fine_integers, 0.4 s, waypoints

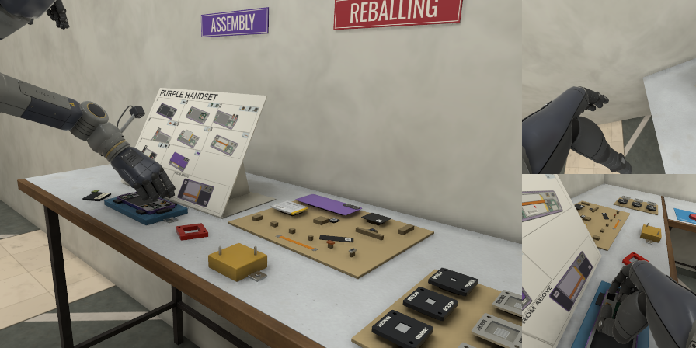R 336 -214 36, 45 -16 -88, -34 -94 0, 10, tips 17 29 106, 18 65 108, 6 43 75, -10 40 66, -21 39 60. L 493 279 445, 0 0 -100, -100 0 0, 96, tips 15 12 123, 21 -106 124, 4 -106 125, -13 -107 122, -28 -104 102. Base. Camera -424 -785 335, 89 38 -25, 40 -92 1
33645,-21373,3643,29189,-5040,7474,977,1745,2920,10626,1759,6463,10799,598,4332,7459,-997,4041,6614,-2147,3928,5980,49279,27918,44537,22183,-22180,-2,9600,1509,1203,12307,2107,-10567,12423,400,-10620,12530,-1251,-10690,12154,-2811,-10438,10221,0,0,0

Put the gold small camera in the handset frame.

33786,-21437,1795,29048,-5067,7757,1008,1748,2896,10624,1755,6503,10794,589,4329,7466,-1070,4042,6595,-2119,3930,6029,49312,27920,44531,22191,-22193,1,9600,1509,1203,12307,2107,-10567,12423,400,-10620,12530,-1251,-10690,12154,-2811,-10438,10221,-1,1,1
